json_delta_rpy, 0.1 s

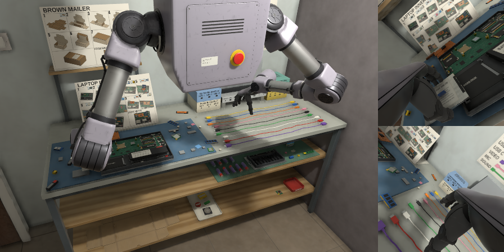R 320 -370 172, 0 0 -100, 97 25 0, 96, tips 15 -12 123, 26 105 124, 5 106 125, -16 106 122, -40 102 103. L 301 411 57, 0 0 -100, -100 1 0, 66, tips 15 -6 125, 24 -87 125, 5 -87 125, -14 -87 122, -35 -81 109. Base. Camera -738 353 814, 80 -31 -52, -36 -93 0

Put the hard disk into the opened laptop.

{"left": {"position": {"x": 0.4, "y": -20.0, "z": -0.2}, "rotation": {"roll": 0.1, "pitch": 0.0, "yaw": -0.2}, "grip": 0.53}}
